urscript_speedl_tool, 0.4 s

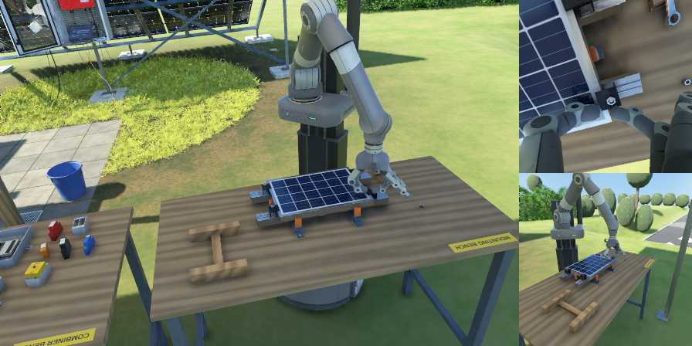R 339 784 1119, 0 100 0, 98 0 -18, 16, tips 0 -21 157, 30 122 159, 0 18 160, -30 125 157. Base. Camera 869, -4 51 86, 100 9 0

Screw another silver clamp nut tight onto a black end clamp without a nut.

speedl(in_tool([0.042, 0.029, 0.001, 0.00, 0.00, 0.00]), a=5)
rq_move(228)
set_thumb([0.000, 0.000, 0.000])
set_index([0.000, 0.000, 0.000])
set_middle([0.000, 0.003, 0.001])
set_ring([0.000, 0.000, 0.000])
set_base([0.001, 0.000, -0.002])
